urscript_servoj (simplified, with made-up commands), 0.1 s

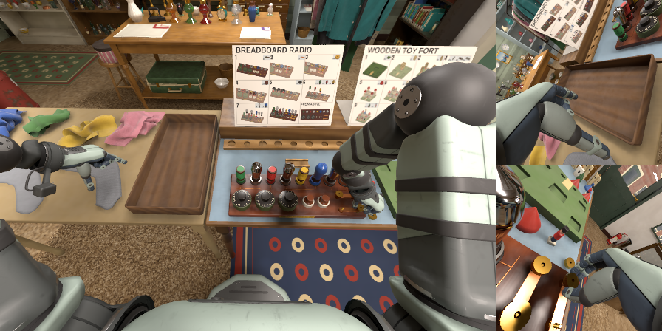R joints 127 4 0 115 39 -17 94, 390 -364 815, 0 0 -100, -29 -96 0, 21, tips 12 22 105, 20 56 106, 5 54 105, -8 37 47. L joints 151 10 -58 117 -62 -18 -54, 402 387 975, 0 0 -100, -86 50 0, 61, tips 12 11 103, 13 -89 104, 5 -36 62, -9 -34 55. Torso joints 671. Base. Camera 126 9 1397, 59 0 -80, 2 -100 1
right: servoj([2.2099, 0.0620, -0.0074, 2.0108, 0.6854, -0.3001, 1.6418])
right: rq_move(190)
right: set_thumb([0.012, 0.022, 0.105])
right: set_index([0.020, 0.056, 0.106])
right: set_middle([0.005, 0.054, 0.105])
right: set_ring([-0.008, 0.037, 0.047])
left: servoj([2.6279, 0.1718, -1.0199, 2.0485, -1.0807, -0.3162, -0.9486])
left: rq_move(62)
left: set_thumb([0.012, 0.011, 0.103])
left: set_index([0.013, -0.089, 0.104])
left: set_middle([0.005, -0.036, 0.062])
left: set_ring([-0.009, -0.034, 0.055])
set_torso([0.671])
set_base([0.000, 0.000, 0.0000])

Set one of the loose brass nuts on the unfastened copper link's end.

right: servoj([2.2440, 0.0458, -0.0450, 2.1420, 0.6240, -0.0271, 1.4362])
right: rq_move(186)
right: set_thumb([0.013, 0.023, 0.105])
right: set_index([0.020, 0.058, 0.106])
right: set_middle([0.005, 0.056, 0.105])
left: servoj([2.6285, 0.1714, -1.0204, 2.0493, -1.0808, -0.3164, -0.9490])
left: rq_move(61)
left: set_index([0.013, -0.090, 0.104])
set_base([0.000, 0.000, -0.0003])
